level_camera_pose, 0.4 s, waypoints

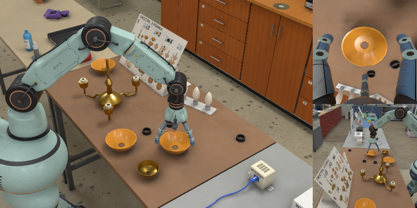R 79 1071 1271, 0 100 1, -81 0 58, 142, tips 0 -82 147, 71 41 147, -71 41 147. Base. Camera 1150, 0 58 81, 100 0 0
R520768568500600501419500558142t500500500i500500500m500500500 B500500500

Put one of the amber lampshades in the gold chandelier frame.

R520771570500600501419500558126t500506502i491495503m509495503
